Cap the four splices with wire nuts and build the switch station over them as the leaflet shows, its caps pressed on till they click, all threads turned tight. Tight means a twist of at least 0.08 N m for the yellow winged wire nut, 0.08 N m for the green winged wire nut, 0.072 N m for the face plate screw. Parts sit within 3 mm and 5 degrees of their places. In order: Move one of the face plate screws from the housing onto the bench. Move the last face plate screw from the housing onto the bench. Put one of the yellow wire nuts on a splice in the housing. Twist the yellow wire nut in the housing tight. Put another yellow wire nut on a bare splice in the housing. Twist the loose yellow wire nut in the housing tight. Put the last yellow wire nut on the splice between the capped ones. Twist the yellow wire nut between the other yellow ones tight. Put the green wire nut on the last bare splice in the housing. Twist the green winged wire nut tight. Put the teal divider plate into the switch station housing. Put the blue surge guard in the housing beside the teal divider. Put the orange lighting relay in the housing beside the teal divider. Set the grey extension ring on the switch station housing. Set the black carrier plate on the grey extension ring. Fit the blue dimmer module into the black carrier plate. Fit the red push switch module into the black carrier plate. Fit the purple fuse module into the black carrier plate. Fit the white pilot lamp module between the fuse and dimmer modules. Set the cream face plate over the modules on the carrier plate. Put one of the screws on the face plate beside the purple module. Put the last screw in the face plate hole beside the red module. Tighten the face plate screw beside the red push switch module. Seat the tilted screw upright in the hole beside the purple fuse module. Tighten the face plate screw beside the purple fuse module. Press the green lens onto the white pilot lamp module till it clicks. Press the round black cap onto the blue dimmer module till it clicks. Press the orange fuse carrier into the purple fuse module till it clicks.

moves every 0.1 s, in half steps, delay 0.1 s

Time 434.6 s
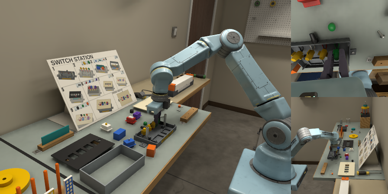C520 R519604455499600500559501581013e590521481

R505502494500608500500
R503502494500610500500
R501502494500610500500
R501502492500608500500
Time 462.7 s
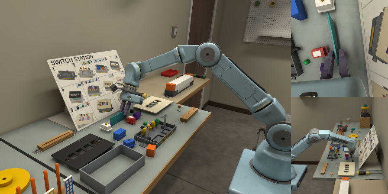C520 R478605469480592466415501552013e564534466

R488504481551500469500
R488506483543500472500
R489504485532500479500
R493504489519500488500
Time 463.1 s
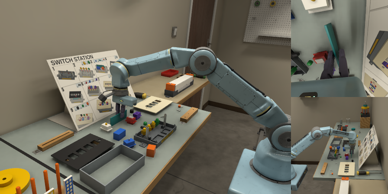C520 R476606465499600496415501552013e555539450

R495502491
hold
hold
hold
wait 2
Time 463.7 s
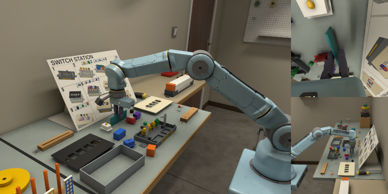C520 R475606464501600499415501552013e553540448

R504504496500500502500
R509506495
hold
hold
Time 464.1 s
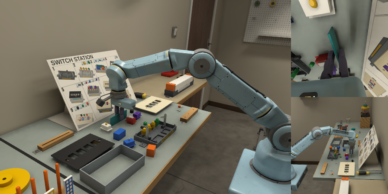C520 R476607464500600499415500552013e555538448

R500500500
R500500500500500500487
R500500500
hold
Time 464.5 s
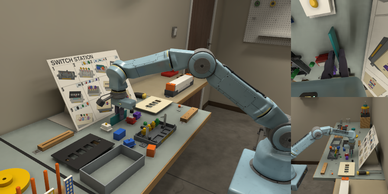C520 R476607464500600499415500552004e555538448

hold
hold
hold
R500494500
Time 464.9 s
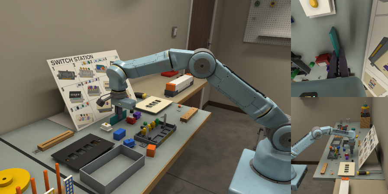C520 R476607464500600499415500552003e555538448

R500482500
R504466498
R511452493
R526442482
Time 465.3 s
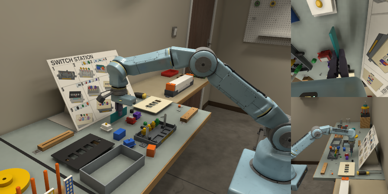C520 R477600463500600499415500552003e556536447

R550438467
R571444455
R583460450
R588482446
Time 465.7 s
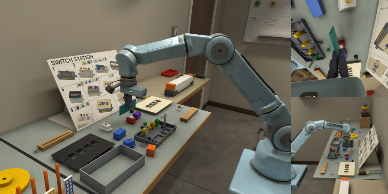C520 R491589454499600499415500552003e570520441

R590498443
R588514444
R584532448
R566544458
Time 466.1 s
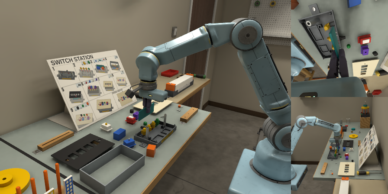C520 R510591443499600499415500552003e585508435

R543552472e514492497
R521542486
R508522497
hold
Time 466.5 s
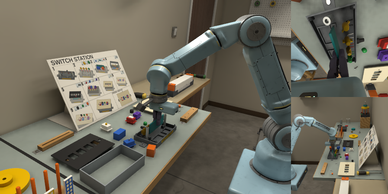C520 R516600439500600499415500552003e587507435

hold
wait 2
R498506502
R498512504
R498512502
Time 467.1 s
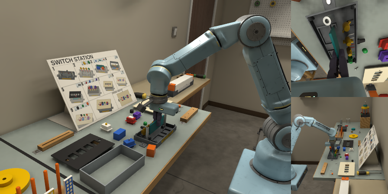C520 R516601439500600499415500552003e586508435

R500508500
R500506500
R498502502
R498502500
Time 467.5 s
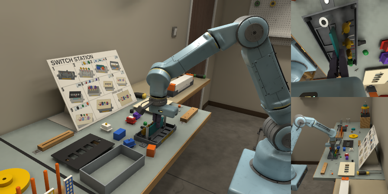C520 R516602439500600499415500552003e586508435

R498502498500500500500
R500502498
R502502498
R502502500
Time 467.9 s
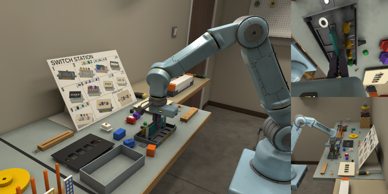C520 R516602439500600499415501553003e586508435

R502502502
R500500504
R498500504
R498502502
